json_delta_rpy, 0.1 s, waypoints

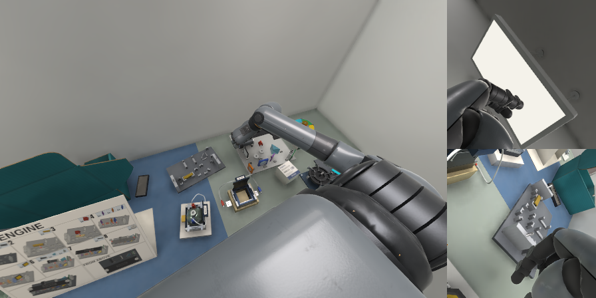R 491 -345 960, 34 -16 -93, 8 99 -14, 9, tips 17 29 124, 25 64 125, 6 44 75, -13 40 67. L 368 298 1714, 26 -60 76, -39 -78 -49, 96, tips 17 13 122, 29 -106 123, 6 -107 125, -18 -107 121. Base. Head -30 54. Camera 113 -37 1576, 51 -29 -81, -50 -87 0

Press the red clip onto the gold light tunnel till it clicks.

{"right": {"position": {"x": 0.7, "y": -62.9, "z": -1.6}, "rotation": {"roll": 3.1, "pitch": 6.4, "yaw": -16.1}, "thumb": {"thumb_x": 0.1, "thumb_y": 0.1, "thumb_z": 0.0}, "index": {"index_x": 0.0, "index_y": -0.2, "index_z": 0.0}, "middle": {"middle_x": 0.0, "middle_y": -0.1, "middle_z": -0.9}, "ring": {"ring_x": -0.2, "ring_y": 0.2, "ring_z": -0.3}}, "left": {"position": {"x": 0.1, "y": -0.1, "z": -0.6}, "rotation": {"roll": 0.2, "pitch": 0.5, "yaw": -0.1}}, "base": {"forward": 0.3, "left": 0.0, "turn_left": 0.0}, "head": {"pan": 0.4, "tilt": -0.2}}
